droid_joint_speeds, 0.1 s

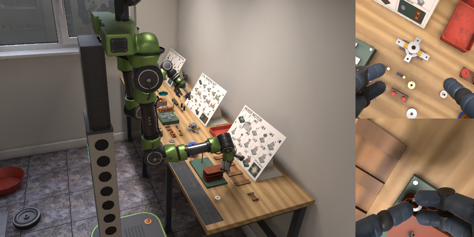R joints 9 -3 103 33 -71 129, 508 -216 95, 5 3 -100, -77 -63 -6, 2, tips 0 -10 129, 12 9 131, -12 8 131. L joints 31 0 131 47 -105 99, 476 366 284, 40 13 -91, 41 -91 6, 67, tips 0 42 145, 12 -42 146, -12 -41 147. Torso joints 699. Base. Camera -198 -1322 1074, 31 83 -47, 94 -34 3

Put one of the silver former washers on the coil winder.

[-0.24, -0.08, 0.09, 0.08, -0.15, -0.17, 1.00, 0.000, 0.000, 0.000, 0.000, 0.000, 0.000, 0.000, 0.000, 0.000, -0.01, 0.00, 0.00, -0.01, 0.00, 0.00, 0.47, 0.000, 0.000, 0.000, 0.000, 0.000, 0.000, 0.000, 0.000, 0.000, 0.000, 0.000, 0.000, 0.00]
